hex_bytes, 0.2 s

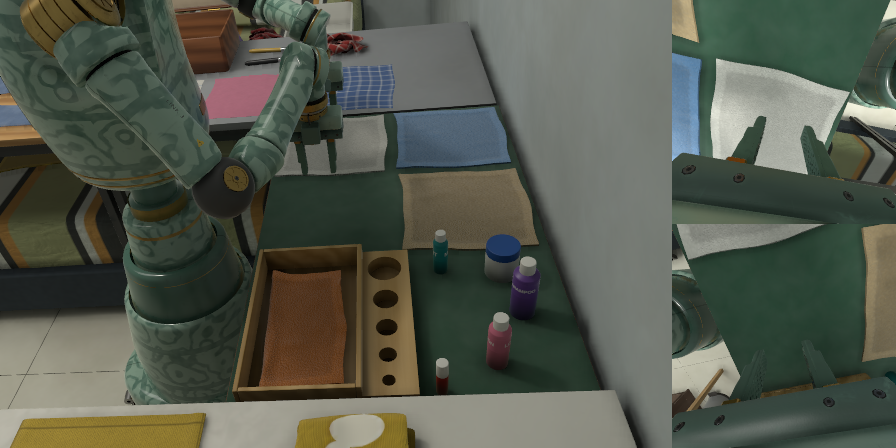R -102 655 991, 0 100 0, 100 0 -5, 45. L -100 658 1190, 0 100 -1, -100 0 5, 45. Base. Camera 1537, -7 63 78, 99 10 0

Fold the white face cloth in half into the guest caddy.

9ED81983D80080080097A6227E7836800800800974800800800
